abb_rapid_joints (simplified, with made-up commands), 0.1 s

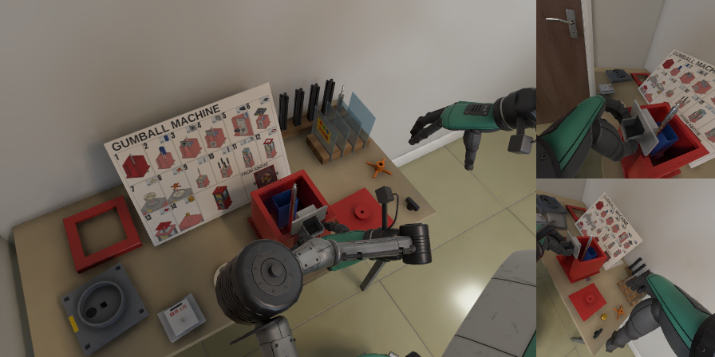R joints 98 92 -64 125 98 -73 11, 428 -301 318, 0 1 -100, 91 42 1, 96, tips 15 -12 123, 21 106 124, 4 106 125, -13 107 122, -28 104 102. L joints 111 -4 -112 103 68 -115 -153, 459 -27 174, 72 -2 -69, -4 -100 -1, 36, tips 15 -19 125, 24 -70 125, 6 -69 125, -10 -43 56, -22 -41 51. Torso joints 207. Base. Camera 198 247 925, 48 -29 -83, -50 -86 1
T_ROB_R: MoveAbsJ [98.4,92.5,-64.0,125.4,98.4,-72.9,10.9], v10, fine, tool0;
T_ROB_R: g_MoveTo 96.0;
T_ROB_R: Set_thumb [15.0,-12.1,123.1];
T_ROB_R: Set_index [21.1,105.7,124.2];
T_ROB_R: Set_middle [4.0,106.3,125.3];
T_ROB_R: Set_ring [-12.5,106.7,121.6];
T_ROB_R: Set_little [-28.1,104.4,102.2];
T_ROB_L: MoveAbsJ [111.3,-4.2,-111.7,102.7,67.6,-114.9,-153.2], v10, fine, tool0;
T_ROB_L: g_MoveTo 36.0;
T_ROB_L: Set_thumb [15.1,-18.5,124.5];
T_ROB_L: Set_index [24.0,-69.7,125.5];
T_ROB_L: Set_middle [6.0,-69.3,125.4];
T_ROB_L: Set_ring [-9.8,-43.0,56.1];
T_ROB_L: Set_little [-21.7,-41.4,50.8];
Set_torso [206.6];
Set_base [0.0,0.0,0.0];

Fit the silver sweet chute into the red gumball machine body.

T_ROB_R: Set_thumb [14.9,-12.0,123.1];
T_ROB_L: MoveAbsJ [110.8,-4.3,-112.3,102.5,67.1,-114.5,-152.8], v30, fine, tool0;
T_ROB_L: g_MoveTo 21.1;
T_ROB_L: Set_thumb [17.4,-50.2,115.5];
T_ROB_L: Set_index [21.7,-55.1,121.5];
T_ROB_L: Set_middle [5.3,-53.7,120.2];
T_ROB_L: Set_ring [-10.0,-42.5,56.0];
T_ROB_L: Set_little [-21.0,-40.6,51.2];
